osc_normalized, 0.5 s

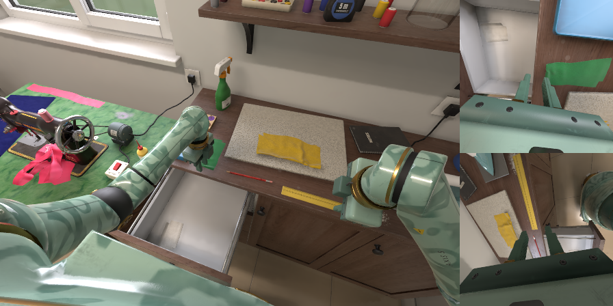R 386 -138 1028, 33 1 -94, -94 -2 -33, 35. L 468 262 853, 0 1 -100, 99 -13 0, 25. Base. Head 20 52. Camera 110 26 1454, 58 21 -79, 34 -94 0

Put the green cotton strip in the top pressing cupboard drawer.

[0.000, 0.000, 0.000, 0.000, 0.000, 0.000, 0.36, 0.169, 0.003, -0.044, 0.004, -0.005, 0.173, 0.55, 0.000, 0.000, 0.000, 0.000, 0.000]
